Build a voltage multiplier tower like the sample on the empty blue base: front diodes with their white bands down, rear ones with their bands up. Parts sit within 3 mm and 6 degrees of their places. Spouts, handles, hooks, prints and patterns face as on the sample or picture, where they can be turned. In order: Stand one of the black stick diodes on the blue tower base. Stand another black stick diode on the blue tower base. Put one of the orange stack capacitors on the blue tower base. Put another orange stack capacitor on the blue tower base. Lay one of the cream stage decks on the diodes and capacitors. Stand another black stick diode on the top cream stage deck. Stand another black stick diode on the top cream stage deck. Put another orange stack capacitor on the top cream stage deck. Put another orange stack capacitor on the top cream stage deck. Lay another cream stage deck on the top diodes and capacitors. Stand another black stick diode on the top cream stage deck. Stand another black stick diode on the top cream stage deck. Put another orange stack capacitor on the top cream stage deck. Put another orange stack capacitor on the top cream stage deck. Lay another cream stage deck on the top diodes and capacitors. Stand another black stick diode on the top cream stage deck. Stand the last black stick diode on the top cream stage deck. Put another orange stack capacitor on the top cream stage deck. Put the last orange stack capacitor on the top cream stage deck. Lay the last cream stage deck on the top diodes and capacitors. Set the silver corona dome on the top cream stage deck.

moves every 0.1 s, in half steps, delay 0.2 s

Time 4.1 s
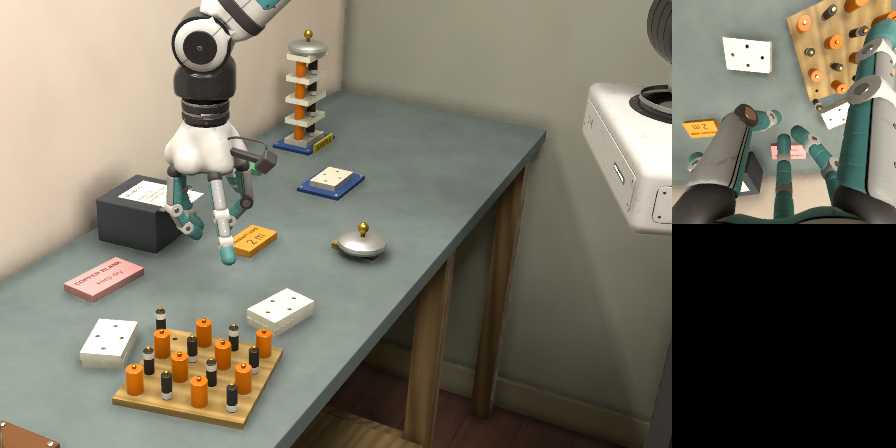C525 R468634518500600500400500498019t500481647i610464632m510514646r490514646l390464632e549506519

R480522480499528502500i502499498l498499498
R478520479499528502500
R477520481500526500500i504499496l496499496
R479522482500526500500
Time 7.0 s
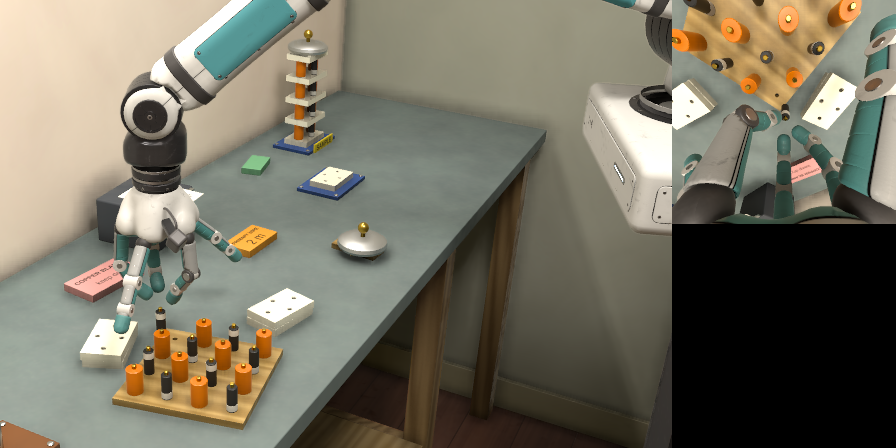C525 R455652506500600500414500551020t500482647i613464629m511514646r489515646l387463629e537528512

R503522503
R502510501
hold
hold
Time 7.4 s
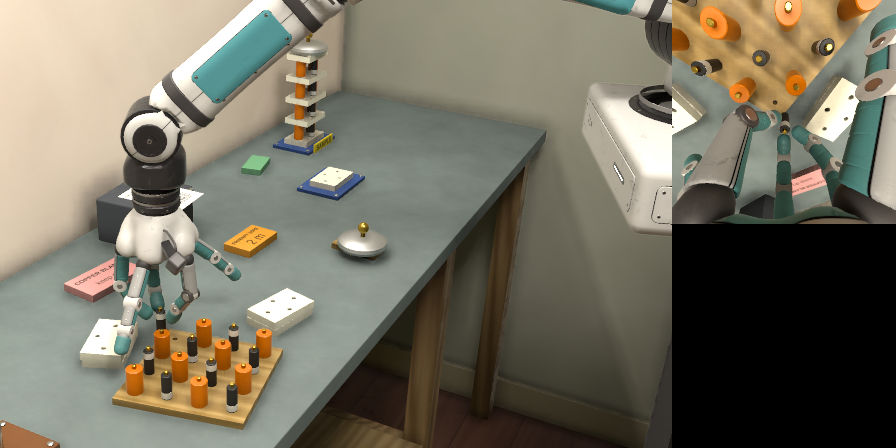C525 R455659506500600500414500551020t500482647i613464629m511515646r489515646l387463629e536533512

Rt500502500m499499501r501500501
Rt500506500m497497501r502497501
Rm497496500r503496500
Rt500506499m496495499r503495499
Rt500506499m496495499r504495499
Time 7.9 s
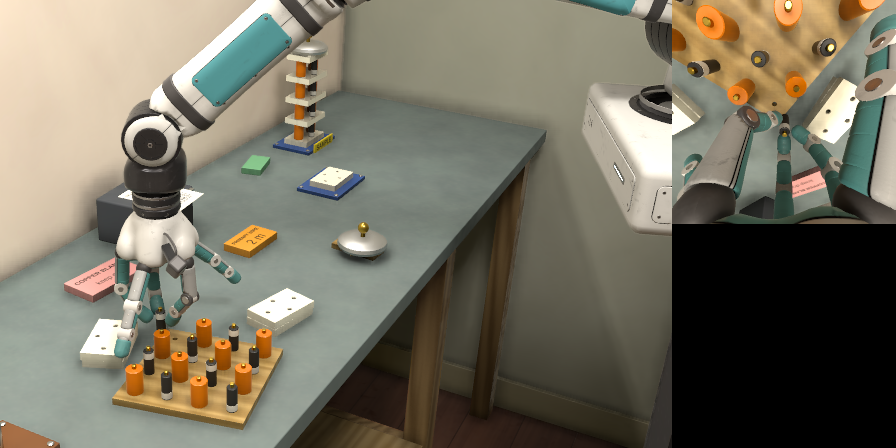C525 R455659506500600500414500551018t500484647i613464629m510514647r490514647l387463629e535534512

Rt500501500m499499500r503496500
Rt500506496i499500501m496494496r503496497l501500501
Rt500517488i495501504m490486489r509488490l505502504
Rt500527480i494502505m485480482r514482483l506502505
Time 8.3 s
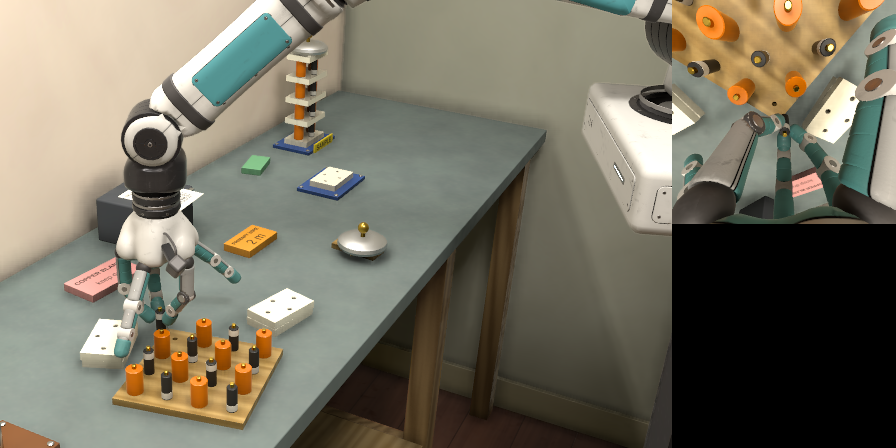C525 R455659506500600500414500551010t500488648i613464629m508511648r492511648l387463629e535534512

Rt500528479i494502505m485479482r515480483l506502505
R502494501i494502505r514481483l506502505
R503480503i494502505l506502505
R505464507i494502504l506502504
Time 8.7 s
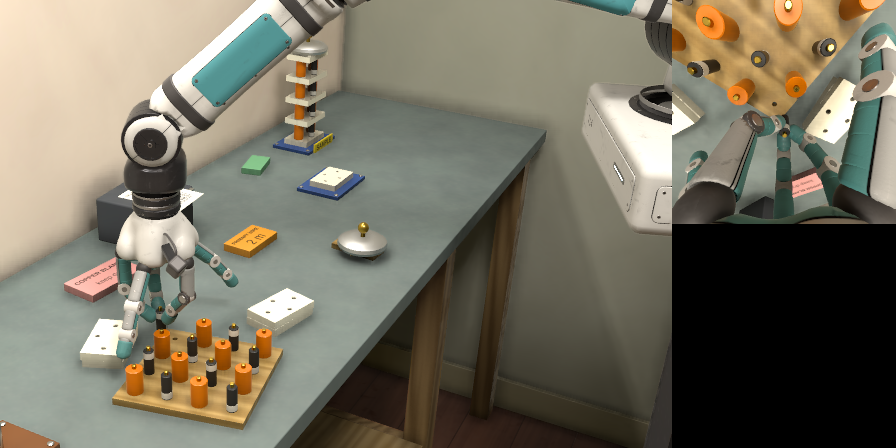C525 R455659506500600500414500551007t500489646i607465634m507510646r493509646l393465634e535534512

R509454526i494502504m486479482l506502504
R520454551i494502504l507502504
R528464578i493502504l507502504
R535476595i493502504l507502504
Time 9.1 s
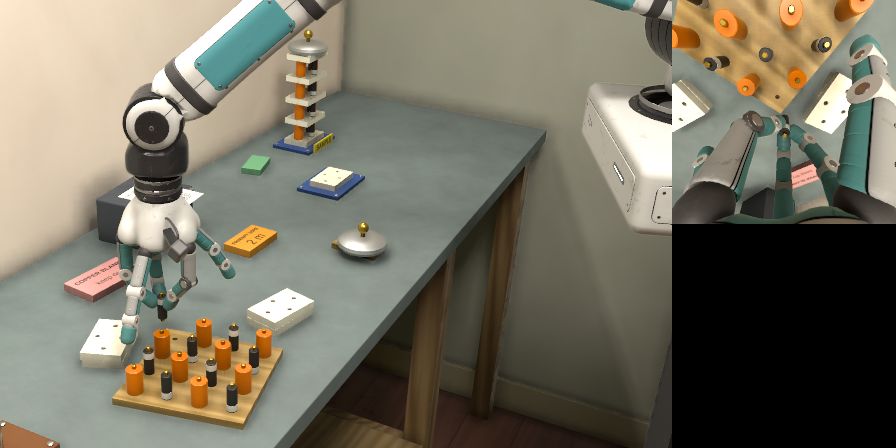C525 R456653508500600500414500551006t500490646i600467639m507510646r493509646l400468639e537529513

R538486605r514482484l507502503
R538492605i495502502
R540498604
R540500604
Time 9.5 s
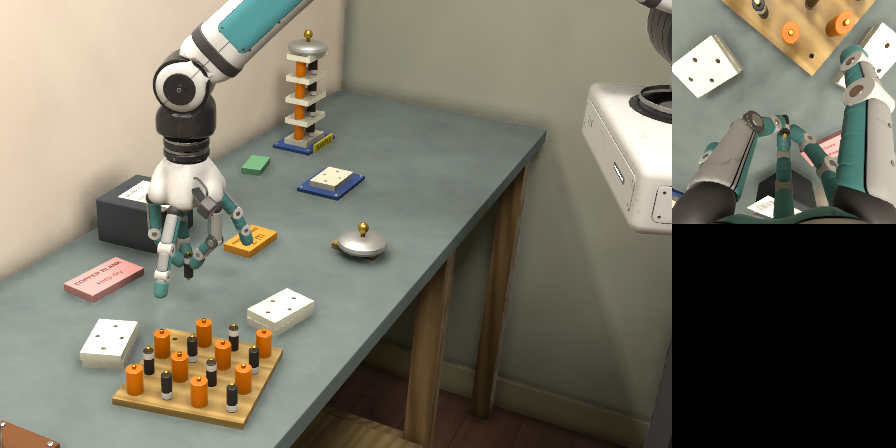C525 R462648527500600500414500551006t500490646i593470643m507510646r493509646l408470644e541519523

R539500603
R538500605
R540502604
R539500603
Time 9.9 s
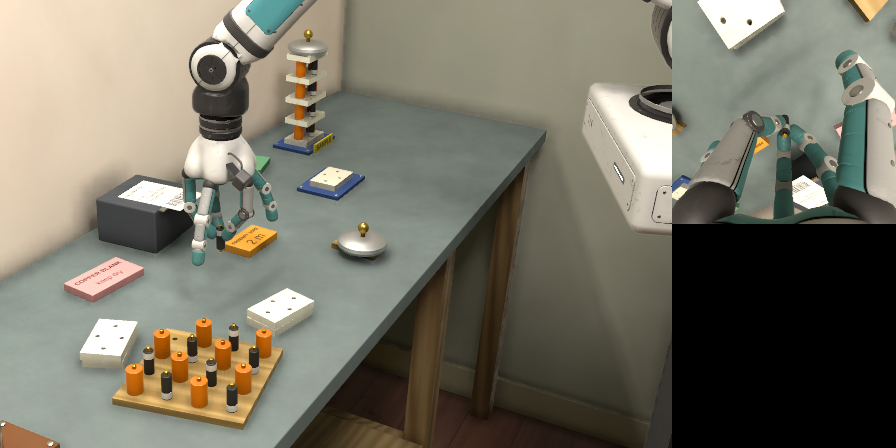C525 R471648550500600500414500551006t500490646i589471645m507510646r493509646l411471645e544516535

R539500603
R539500603
R539502603
R539502603
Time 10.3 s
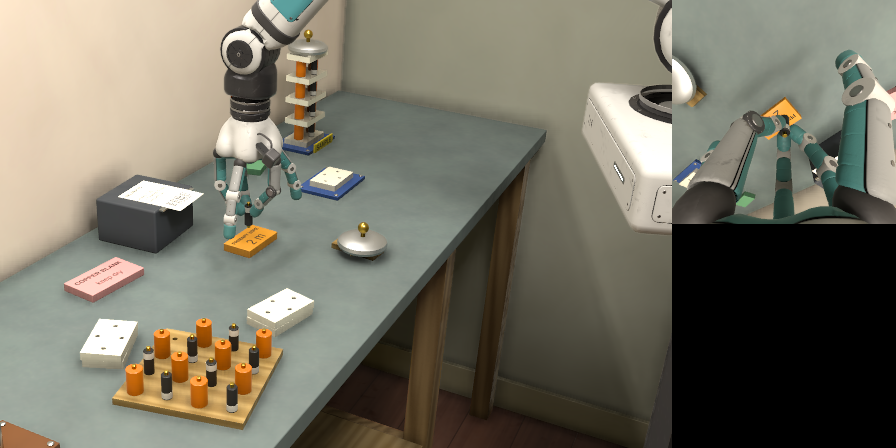C525 R479648572500600500414500551006t500490646i589471645m507510646r493509646l411471645e548515546

R539500603
R539500603
R537500602
R537500602
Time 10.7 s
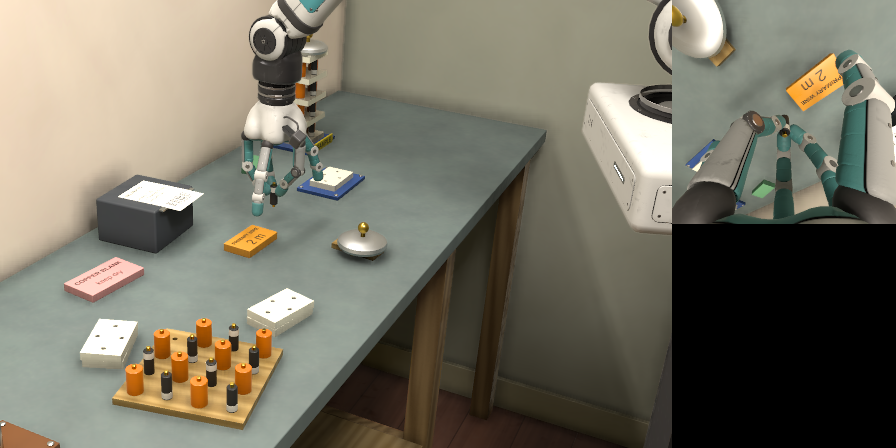C525 R488649595500600500414500551006t500490646i589471645m507510646r493509646l411471645e553517558

R539500603t500526480m486478482
R539500603
R539502600
R537504599
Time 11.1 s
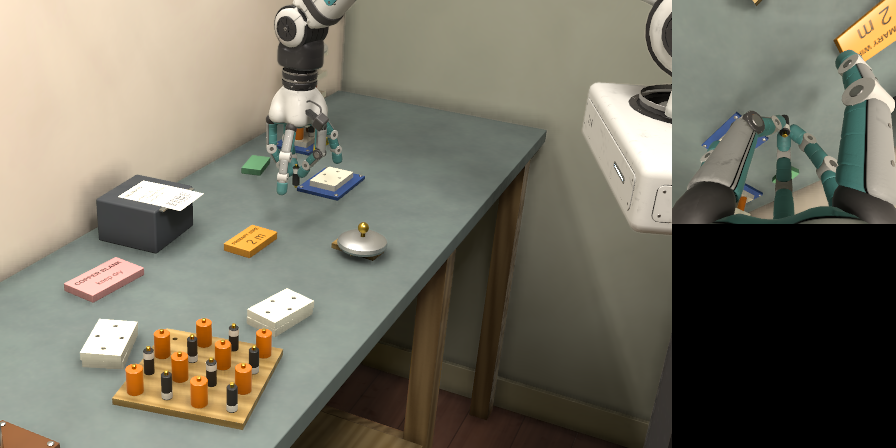C525 R496649618500600500414500551006t500489646i589471645m507510646r493509646l411471645e557521569

R535504592
R531506581
R522508555
R514510527
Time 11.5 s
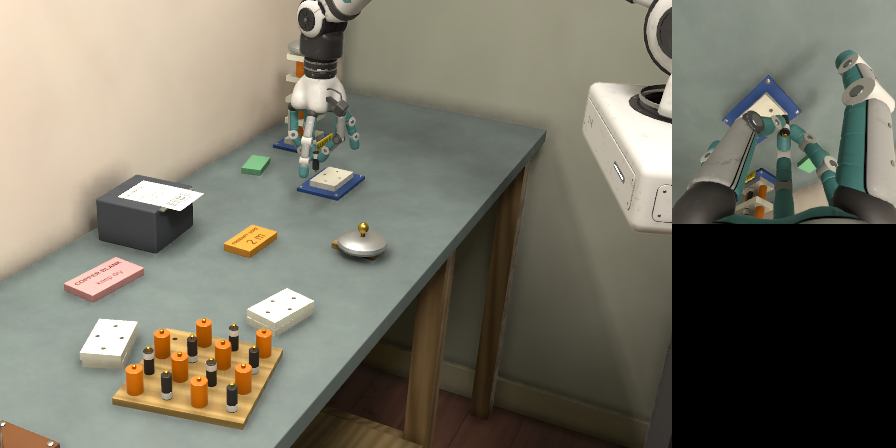C525 R504651639500600500414500551006t500490646i589471645m507510646r493509646l411471645e562530579

R506504508
R502500501
hold
hold
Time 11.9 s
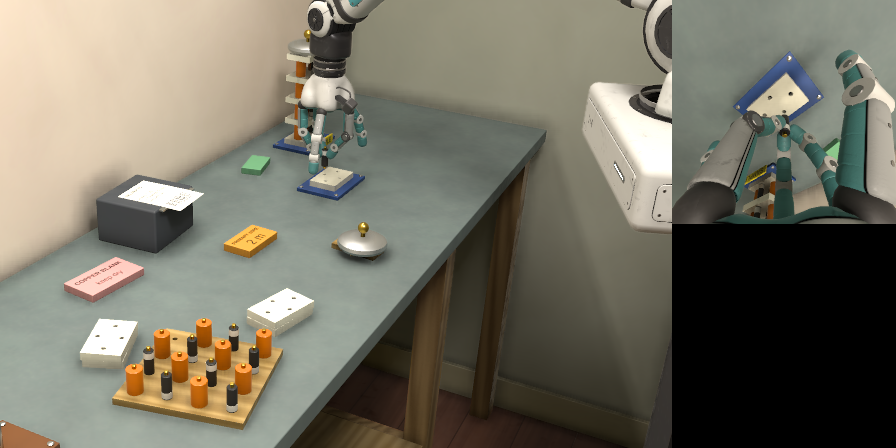C525 R507653647500600500414500551006t500490646i589471645m507510646r493509646l411471645e564535583

hold
hold
R501496496
R501496493
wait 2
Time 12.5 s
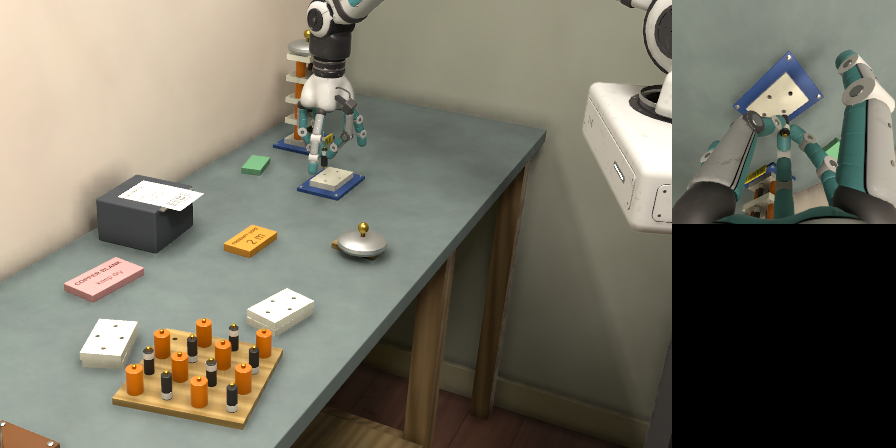C525 R507653647500600500414500551006t500490646i589471645m507510646r493509646l411471645e564535583

hold
Rm487477481
hold
hold
R504502501499500502500
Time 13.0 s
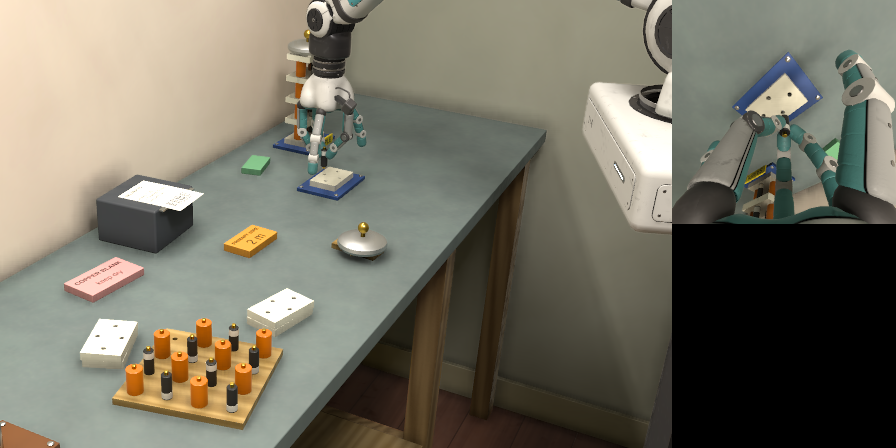C525 R507653647500600500414500551006t500490646i589471645m507510646r493509646l411471645e564535583

R506508502496500502500
R506510502
R503510500
R500508497
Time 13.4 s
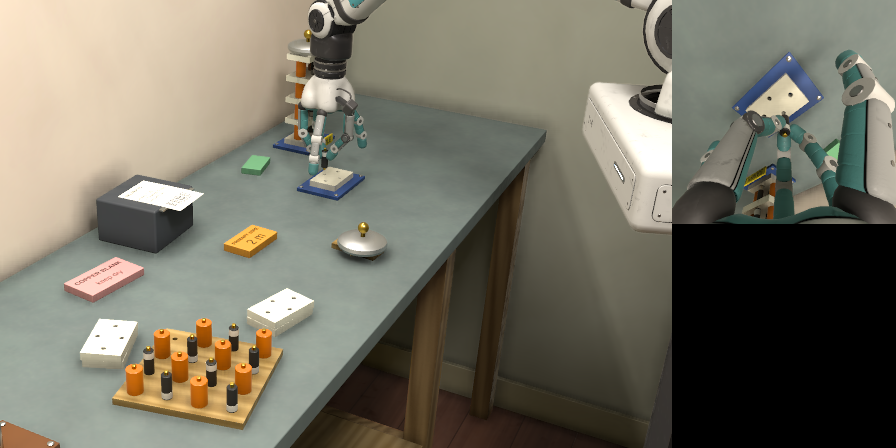C525 R507654647499600499414500551006t500489646i589471645m507510646r493509645l411471645e564536583

R500506497
R501504498
R504506498
R503506497
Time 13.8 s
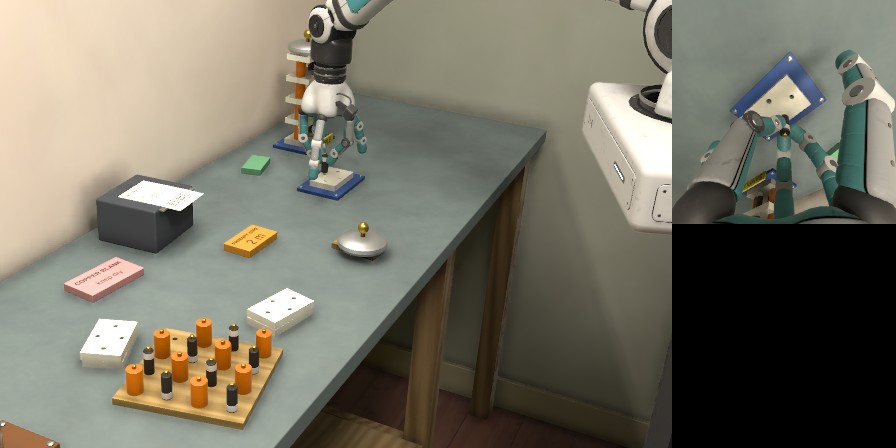C525 R507656648499600498414500551006t500489646i589471645m507510646r493509645l411471645e564538584

R503508497
R503508497
R503508497
R504512495
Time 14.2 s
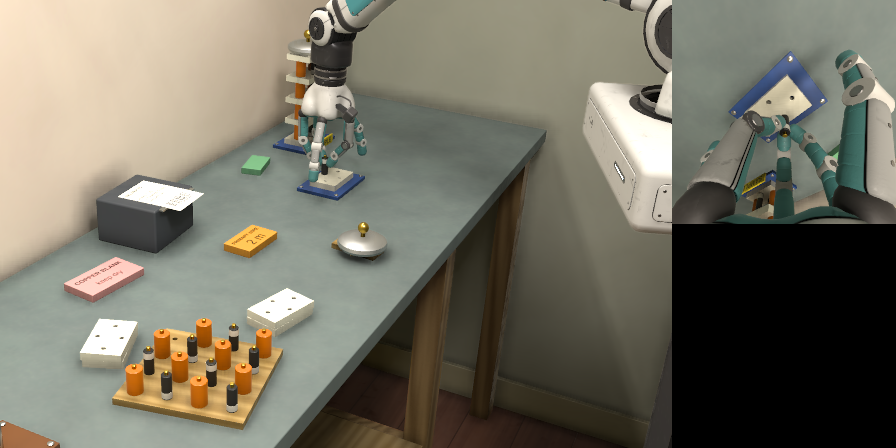C525 R507657648499600498414500551006t500489646i589471645m507510646r493509645l411471645e564539584

R504514495
R504514495500500500500
hold
hold
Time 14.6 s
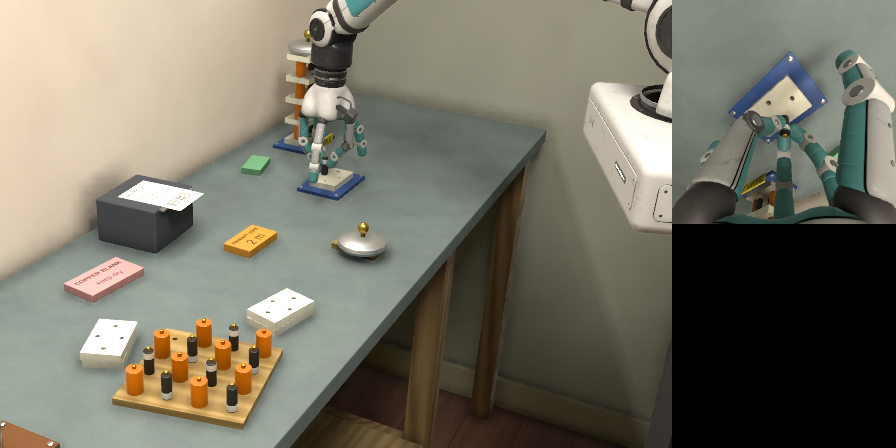C525 R507658648499600499414500551006t500490646i589471645m507509646r494509645l411471645e564539584

R503506497
R501500498t500520486m489483487r510487490
R501500498t500507496m496494496r504495497
Rt500500499m500501500r500501500
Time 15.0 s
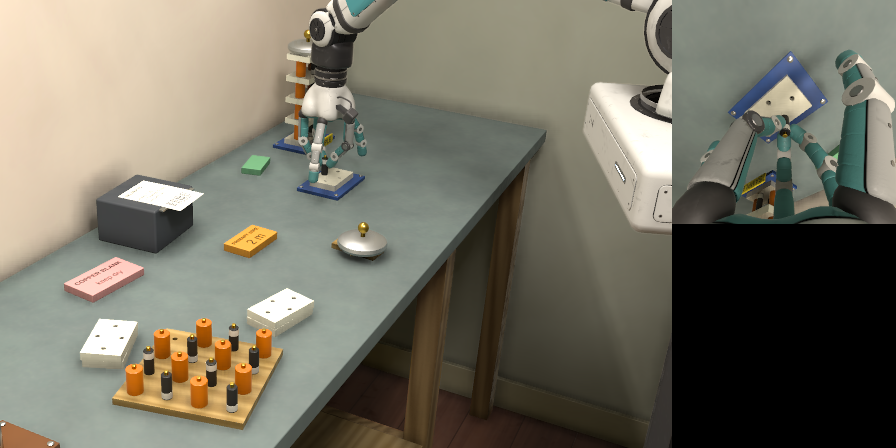C525 R507657648499600499414500551006t500489646i589471645m507510646r494509645l411471645e564539584

Rt500500499
Rt500500499m500500499r500501500
Rm500500499
Rt500497500i503499499m502502500r498503500l497499499
Rt500495500m503504500r497504500
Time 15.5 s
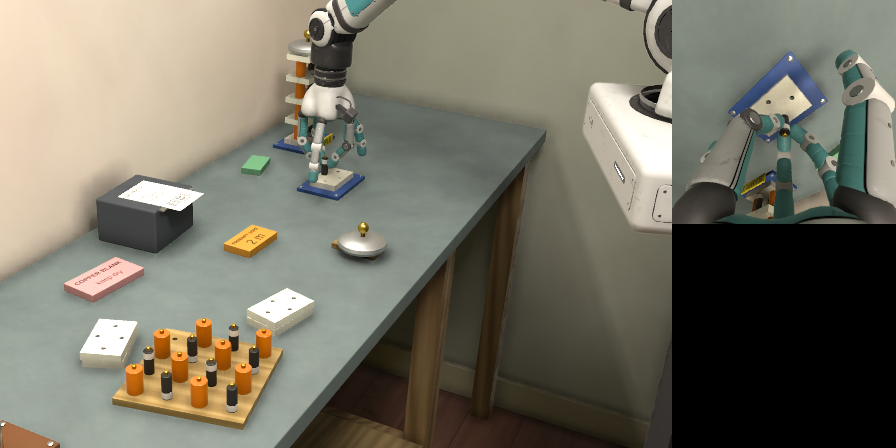C525 R507658648499600498414500551010t500487646i589471645m508511646r493510646l411471645e564539584

Rt500495500
Rt500498500i508497495l491497495
R501494498t500499501i513496492l487496492
R501480498i513496492r499501501l487496492
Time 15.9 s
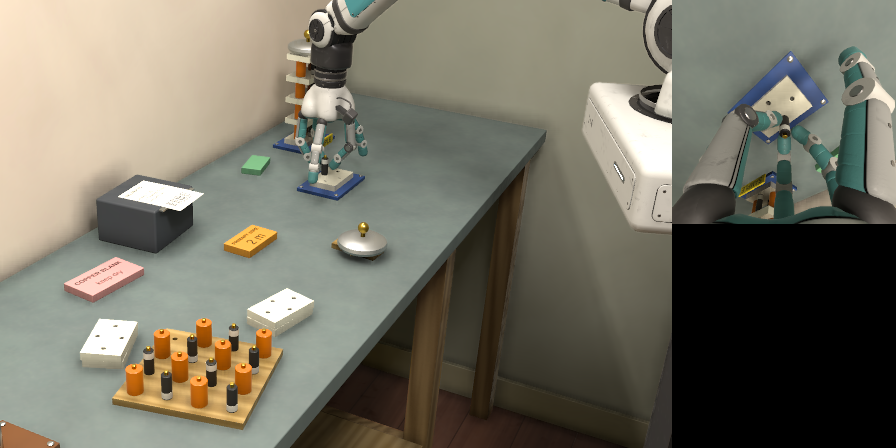C525 R507658648499600498414500551019t500482646i592470644m511514646r490514646l408470644e564539584

R502464494i511497492l489496492
R501450480i509497493l491497493
R497446461500498500500i507498494l494498494
R491456430500496500500l496499496
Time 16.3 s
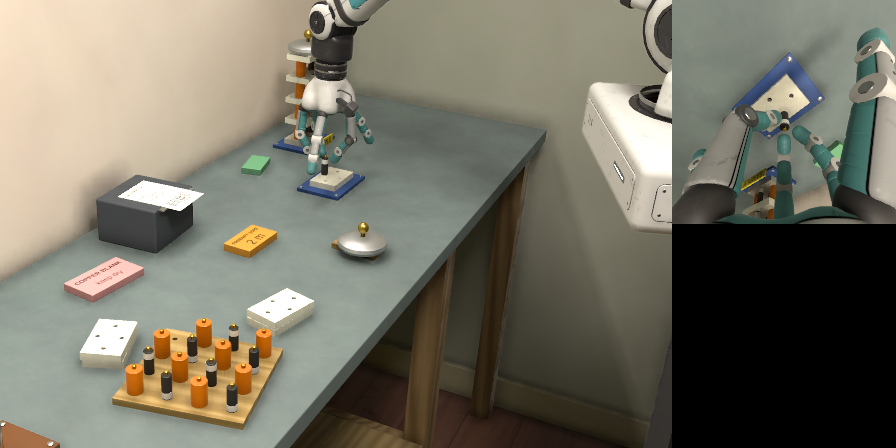C525 R507653647499600499414500551021t500482647i607466634m511515646r489515647l393465634e564536584

R490470406500496500500
R489480392500496500500i503499497
R488488390500496500500
R488496390500496500500
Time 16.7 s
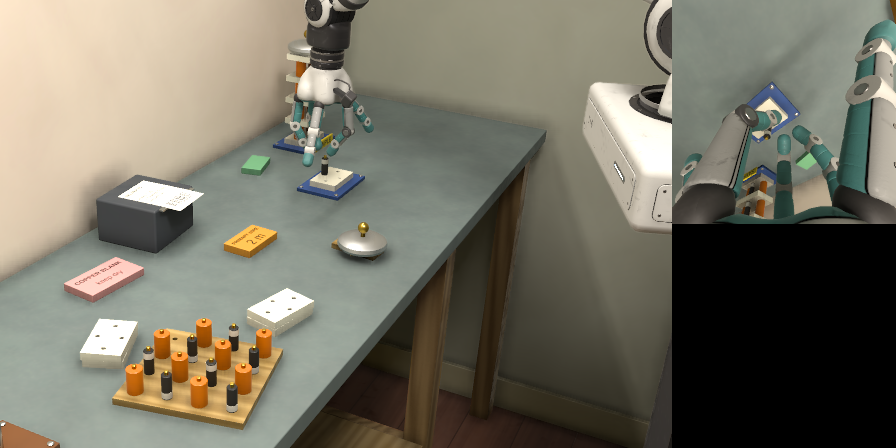C525 R505645631499600499413500549021t500482647i610465632m511515646r489515647l388464629e564522576

R488498390498494499500
R489498389i502499498
R489498389500496500500
R488500390500496500500i501499499
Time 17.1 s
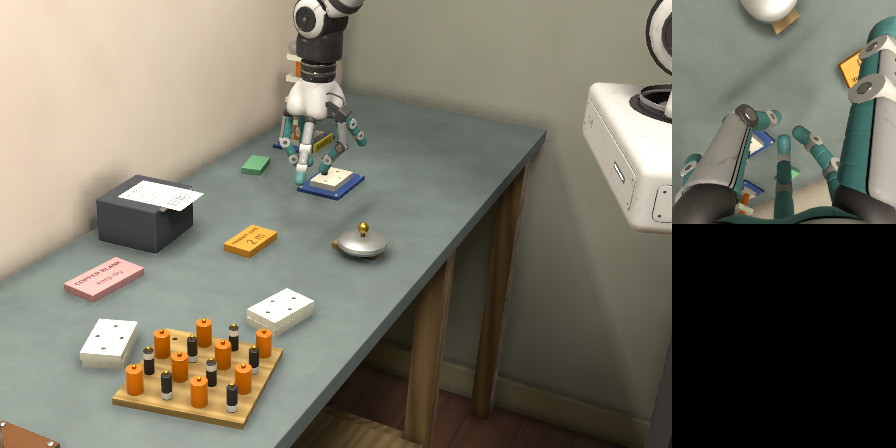C525 R502644607499600499411500546021t500482647i612464630m511515646r489515647l388464629e561512565

R489500392500496500500
R489500392499494502500
R488498390
R486498392498496499500
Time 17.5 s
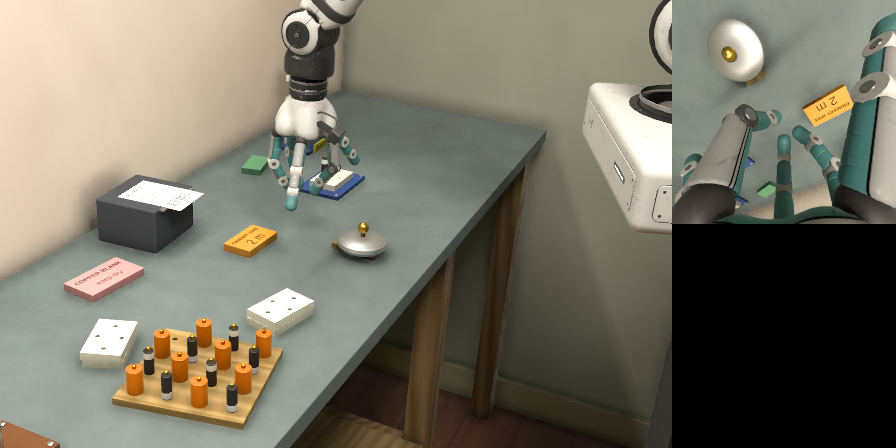C525 R499645583499600500410500543021t500482647i613463629m511515646r489515647l388464629e558505553

R489500392498496499500
R489500392500496500500
R488500393500494500500
R488500393
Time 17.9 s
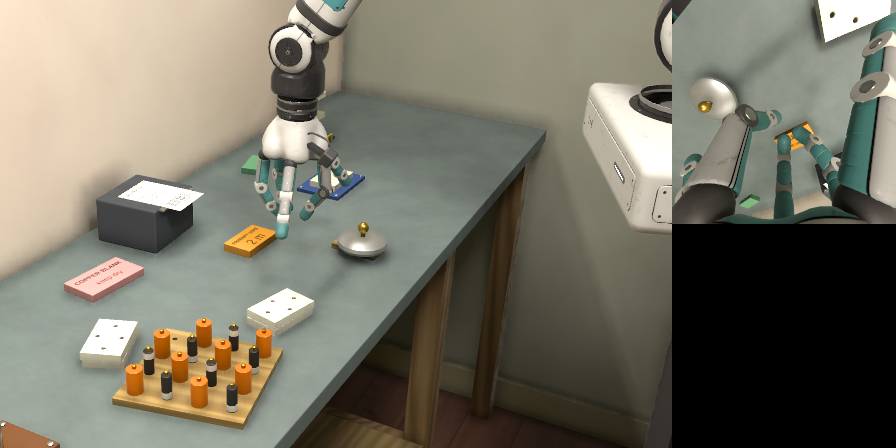C525 R495645559500600499408500540021t500482647i613463629m511515646r489515647l388464629e556502542

R489500392497496500500
R489498392499496502500
R488498393500496500500
R488500393500494500500
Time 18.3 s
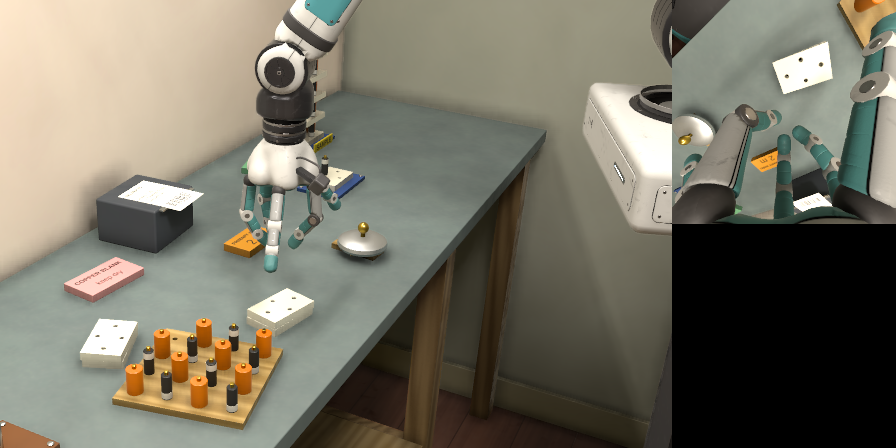C525 R492645535500600499407500537021t500482647i613463629m511515646r489515647l388464629e554501529

R488500393
R488500393497496500500
R488500393497496500500
R489500394500496500500
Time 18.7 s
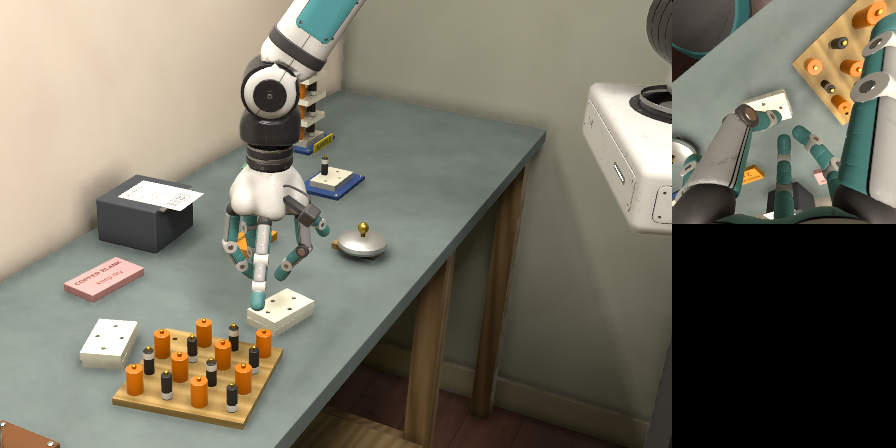C525 R489645512500600500406500534021t500482647i613463629m511515646r489515647l388464629e552502517

R488498393500494500500
R489500392
R488502396499496502500
R490504403499496502500
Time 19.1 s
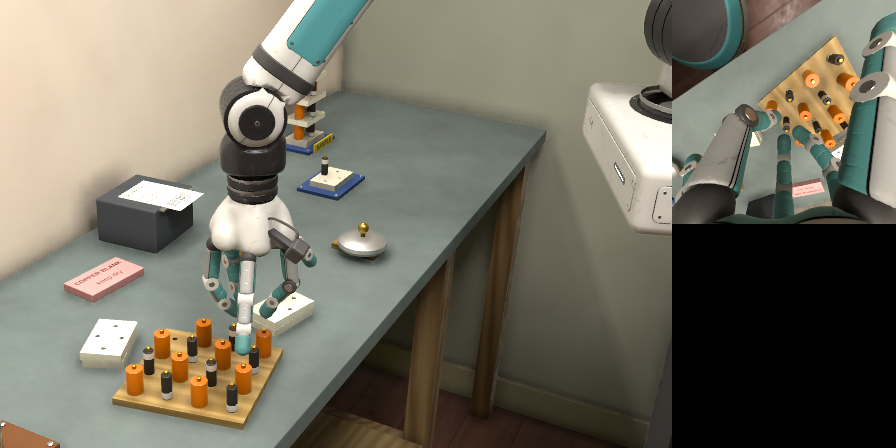C525 R486646488500600500405500530021t500482647i613463629m511515646r489515647l388464629e551505504

R490504416497496500500
R495508444
R498512472499498502500
R501508490
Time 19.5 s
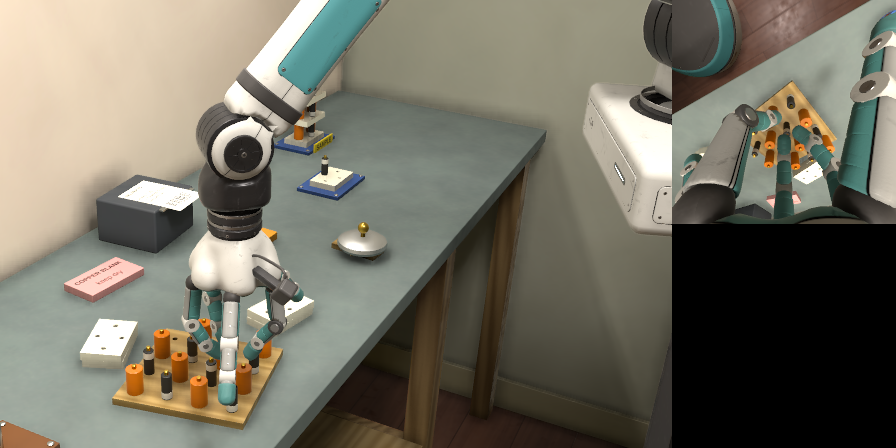C525 R483647467500600500404500528021t500482647i613463629m511515646r489515647l388464629e550511493

hold
hold
hold
hold
R502498504
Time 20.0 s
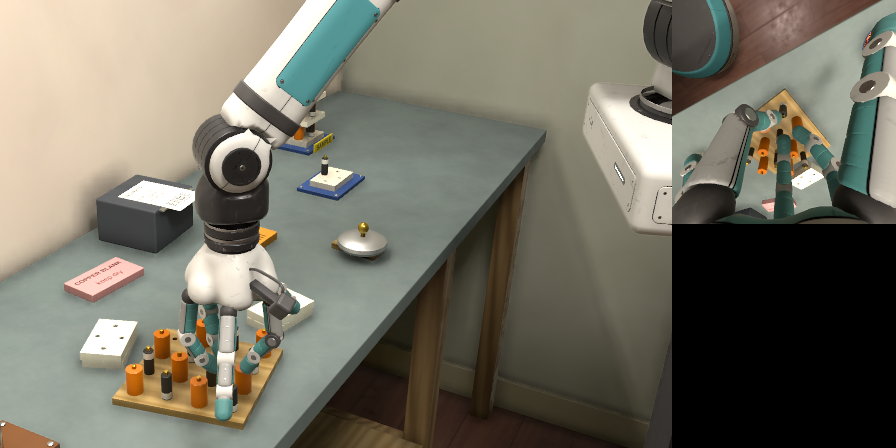C525 R483649465500600500404500527021t500482647i613463629m511515646r489515647l388464629e550513491

R502498507
hold
hold
hold
R503510503
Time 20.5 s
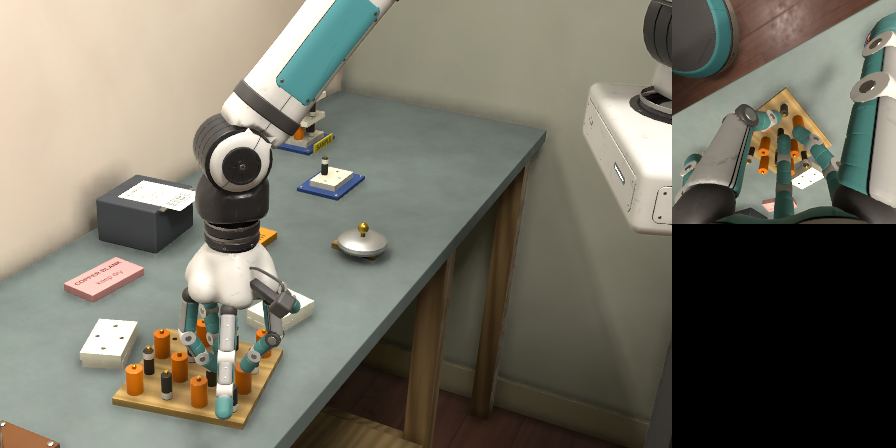C525 R483649466500600500404500527021t500482647i613463629m511515646r489515647l388464629e549513491

R503522503
R503534503
R502536501
R502532501500500500500
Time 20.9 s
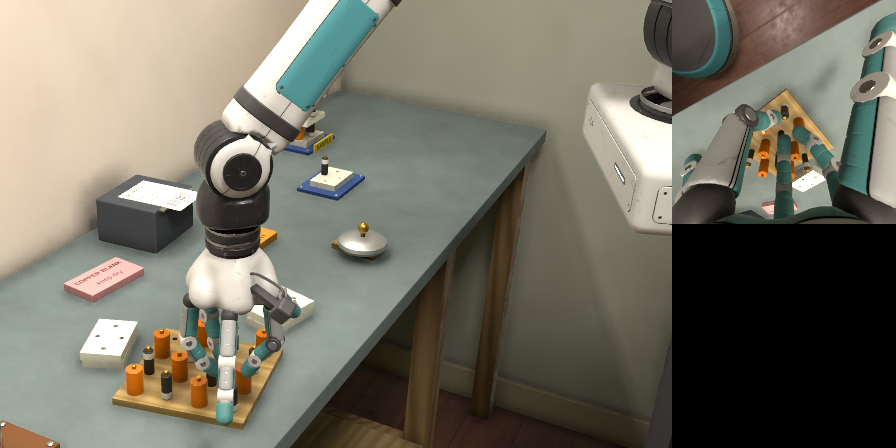C525 R483651466500600500404500527021t500482647i613463629m511515646r489515647l388464629e549514491

R502520501
R503510503
hold
hold
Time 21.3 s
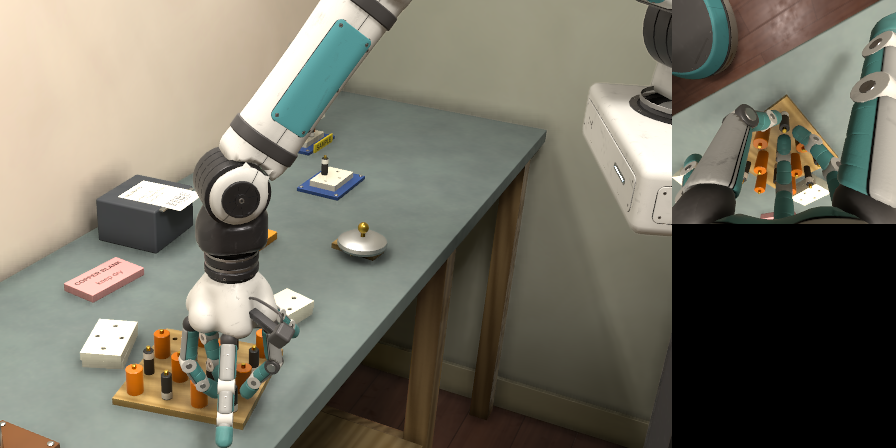C525 R483659466500600500404500527021t500482647i613463629m511515646r489515647l388464629e546519490

Rt500502500m499500501r501498500
Rt500505500m497497501r503496500
Rt500505500r503496500
Rt500505500m497495500r503496500
Rt500505500m496495500r503495500
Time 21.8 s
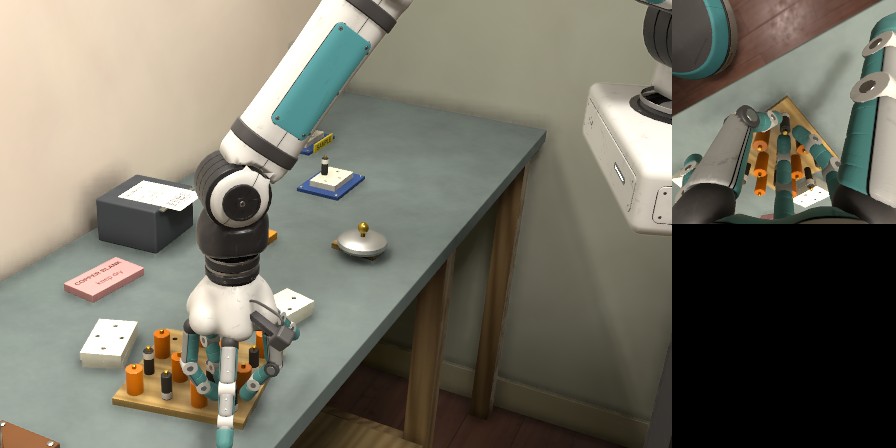C525 R483659466500600500404500527018t500484647i613463629m511515647r490514647l388464629e546519490

Rm496495500r503495500
Rt500502499m498497498r501498499
Rt500513492i498501502m493490492r507492493l501500502
Rt500523484i496502504m488483486r512485487l503501503
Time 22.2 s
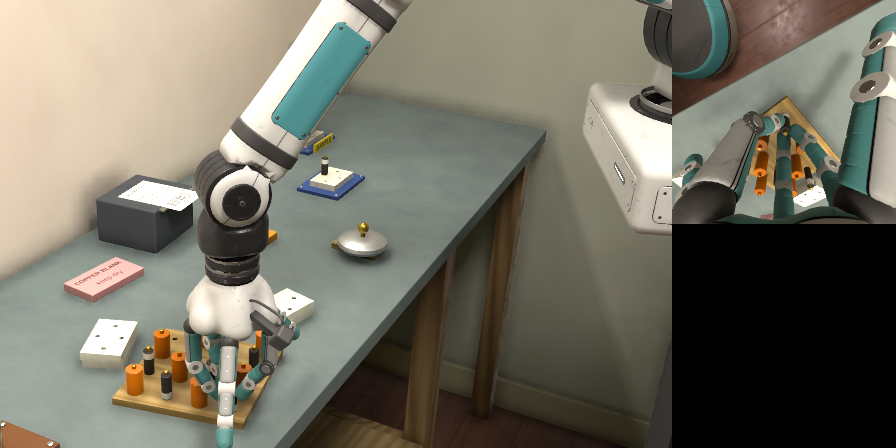C525 R483659466500600500404500527010t500487648i613463629m508511649r493510648l388464629e546519490

Rt500529477i493503506m484477480r516479481l506502505
R502494501i493502506r515480482l506502505
R502480501t500527479i494502505l506502505
R502462504i494502505l506502505
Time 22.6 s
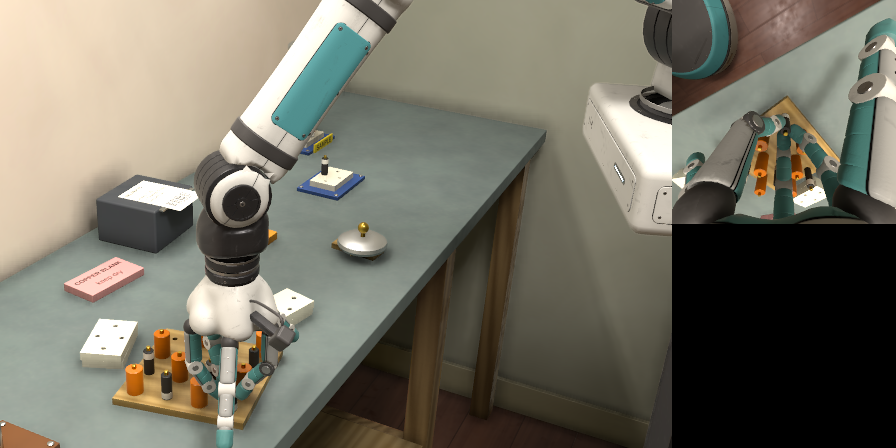C525 R483659466500600500404500527006t500490646i609465633m507510647r494508646l390464632e546519490

R504440517i494502505l506502504
R507426535500502500500i496501503l506502504
R513432563l506502504
R516448589500504500500l507502504
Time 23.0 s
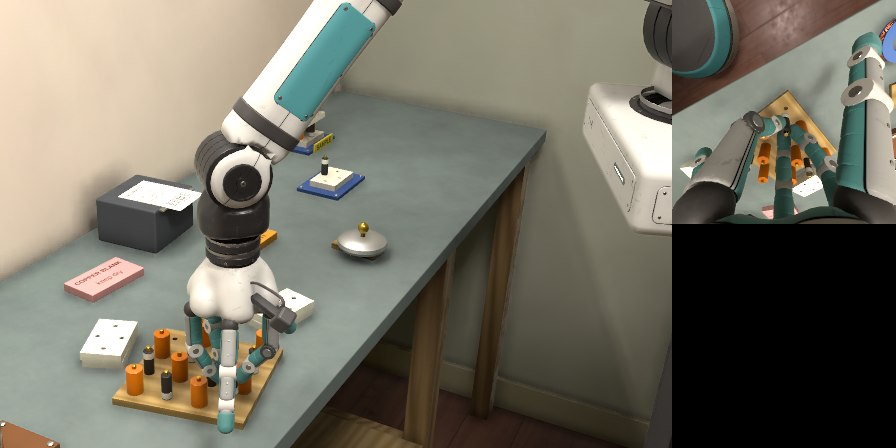C525 R483652467500600500404500527006t500490646i602467639m507511647r494508646l398467638e549514492

R518468604l507502504
R519484608501502498500l506502503
R519496608501502498500l505502503
R519502608500504500500
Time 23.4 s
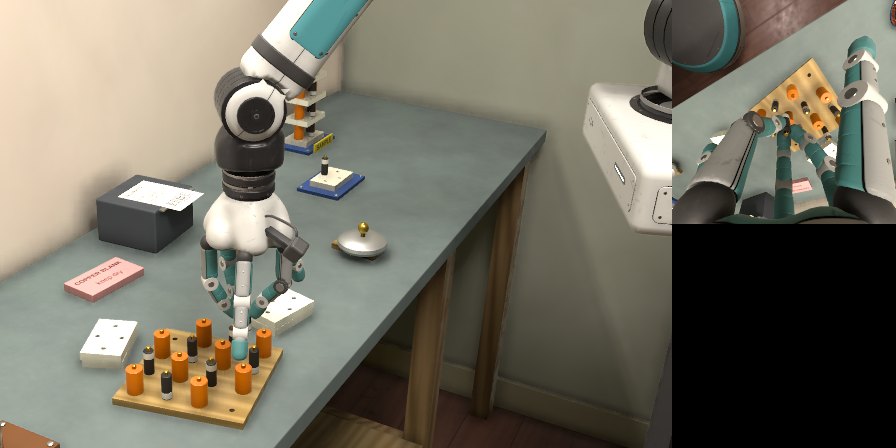C525 R486640484499600500404500529006t500490646i600467640m507511647r494508646l406469642e554503502

R521504609
R521506609
R521506609501502498500
R519506608501504498500
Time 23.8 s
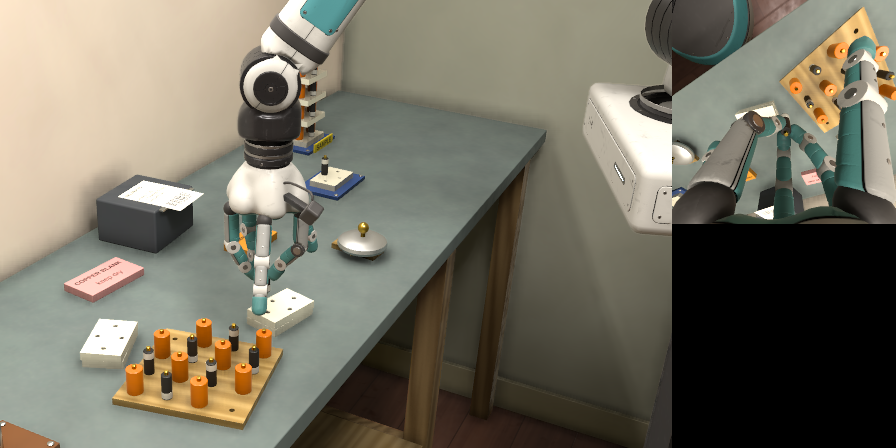C525 R490641508500600499405500531006t500490646i600467640m507511647r494508646l410471645e555499513

R519506608
R519504608502502501500
R520504610502502501500
R518506609502504501500
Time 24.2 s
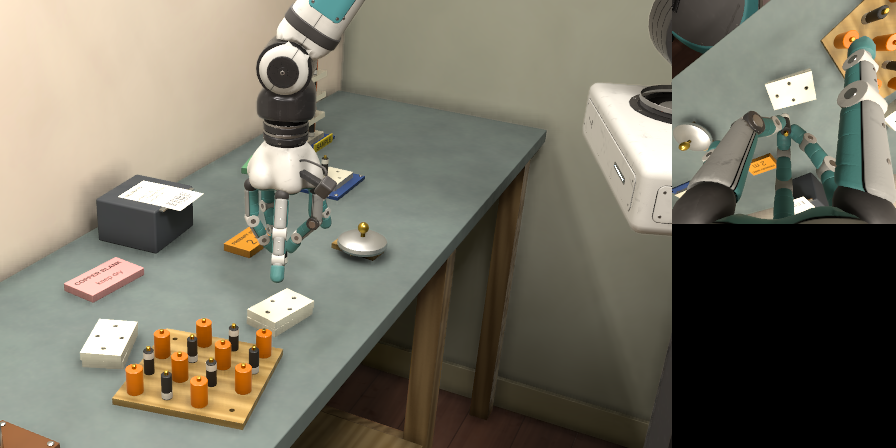C525 R494642531501600499406501533006t500490646i600467640m507511647r494508646l411471645e555498525

R519506608
R519506608500502500500t500526480m484476480r516481482
R519506608501502498500
R521506606501504498500
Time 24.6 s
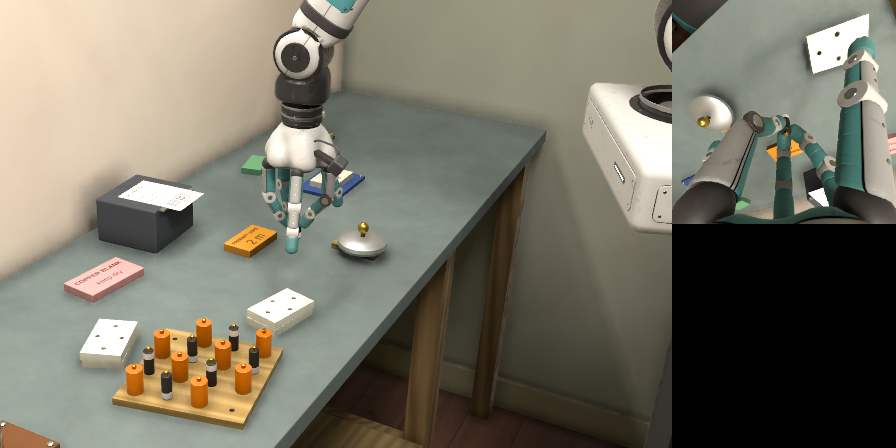C525 R498644555500600500406500535006t500490646i600467640m507511647r494508646l411471645e557499538

R519504608
R519506608502502501500
R519506608502502501500
R521506606
